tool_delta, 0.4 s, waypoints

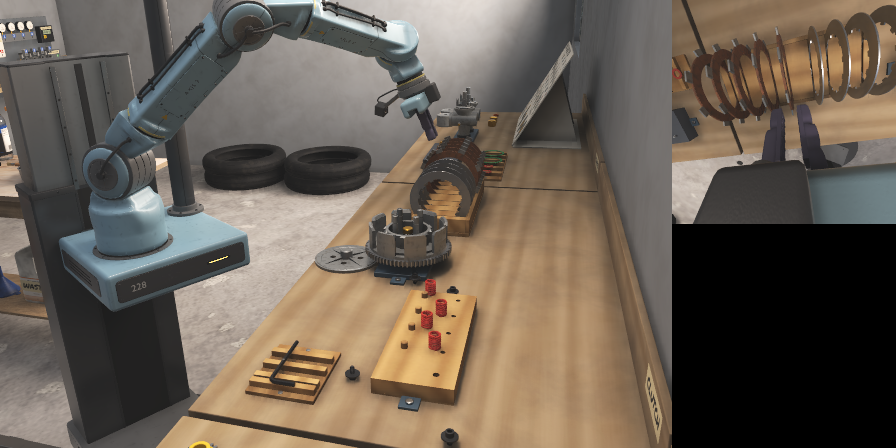R 188 290 1297, 37 92 -11, -31 1 -95, 14. Base. Camera 460, -2 35 94, 100 5 0

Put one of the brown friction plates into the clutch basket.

R499503543500500500500 B500500500
